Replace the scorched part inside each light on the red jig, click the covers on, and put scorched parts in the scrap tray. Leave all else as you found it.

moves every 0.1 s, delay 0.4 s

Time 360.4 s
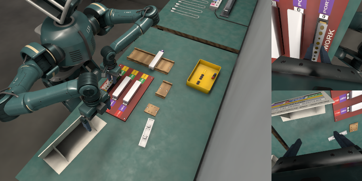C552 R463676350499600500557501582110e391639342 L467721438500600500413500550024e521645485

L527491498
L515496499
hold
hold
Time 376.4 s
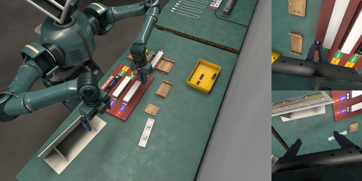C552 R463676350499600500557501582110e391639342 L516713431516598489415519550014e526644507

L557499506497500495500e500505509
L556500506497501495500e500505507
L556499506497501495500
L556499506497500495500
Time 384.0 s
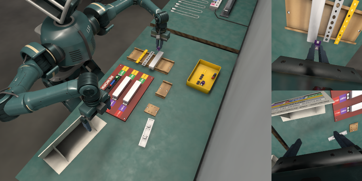C552 R463676350499600500557501582110e391639342 L538714502500600500413500549014e502661568

L462500463
L462500462e523483460
L462500463
L462500463
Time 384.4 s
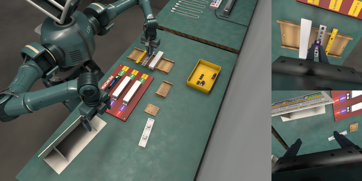C552 R463676350499600500557501582110e391639342 L524713488500600500413500549014e510656560

L462500463
L462500462
L462500463
L462500462e503489437
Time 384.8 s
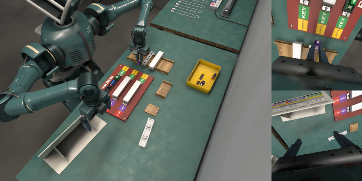C552 R463676350499600500557501582110e391640343 L507714472500600500413500549014e520649543

L463500463
L463500462
L463501462
L463503464
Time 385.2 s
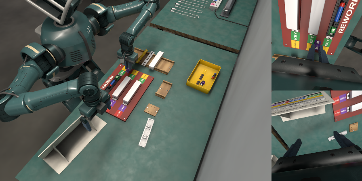C552 R463676350499600500557501582110e391639343 L490713456500600500413500549014e525645517

L465507467
L473510473e483503461
L484513483
L493511493
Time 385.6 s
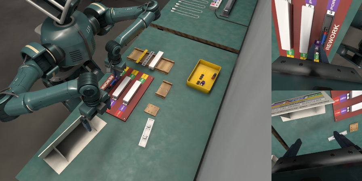C552 R463676350499600500557501582110e391639342 L472714437500600500413500549014e522642490

hold
L500501500
hold
hold
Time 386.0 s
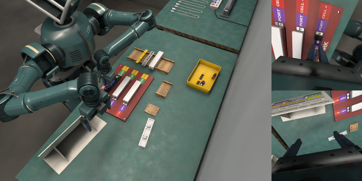C552 R463676350499600500557501582110e391639342 L460717426500600500413500549014e515644472

L500501500
L500503499
L500505498
L500505499
L500505501
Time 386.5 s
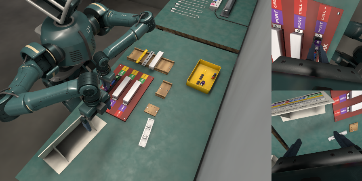C552 R463676350499600500557501582110e391639342 L459719426500600500413500549014e515645472

L501504502
L501503502
L501504502
L500505501
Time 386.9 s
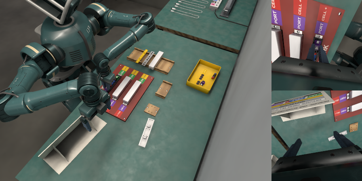C552 R463676350499600500557501582110e391639342 L459721425500600500413500549014e515646471

L500505500
L500505500
L500504500
L500503500
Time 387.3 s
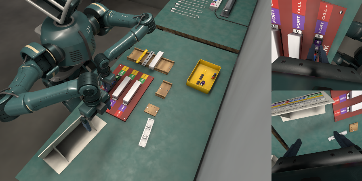C552 R463676350499600500557501582110e391639342 L459723426500600499413500549014e515646471

hold
hold
L500500500
hold
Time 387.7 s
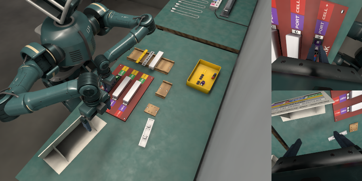C552 R463676350499600500557501582110e391639342 L459725426500600500413500549014e515648471

hold
hold
L500500500500500500518
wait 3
L500497500
L500490500
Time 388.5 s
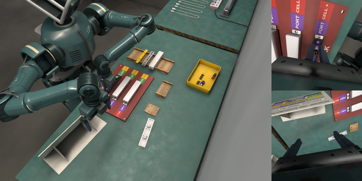C552 R463676350499600500557501582110e391639342 L459725426500600500413500549023e515648471

L504482503
L513477511
L523478521
L533485530
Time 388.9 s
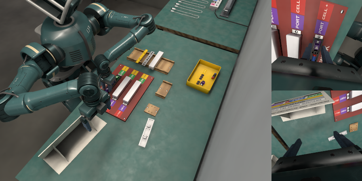C552 R463676350499600500557501582110e391639342 L459724426500600500413500549032e515647471

L539493536
L540498538
L540500538e509503562
L541500538e503504563
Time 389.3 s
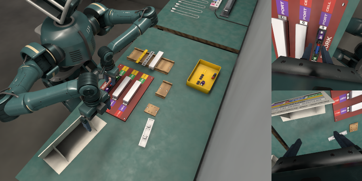C552 R463676350499600500557501582110e391639342 L467715432500600499413500549032e519643480

L541500538e498507564
L540500539e493511564
L538500541e487512562
L534500544e481512561
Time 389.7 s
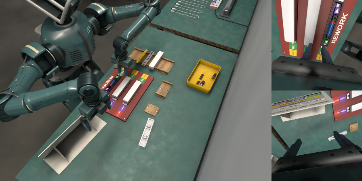C552 R463676350499600500557500582110e391639342 L484714448500600499413500549032e525643506

L529500547
L522500550
L516503551
L512509549
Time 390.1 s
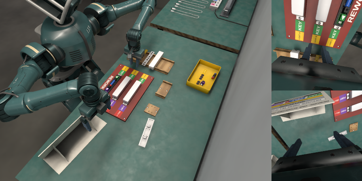C552 R463676350499600500557501582110e391639342 L501714466499600499413500549032e523648534

L509514541
L505517525
L502515510
L501508503
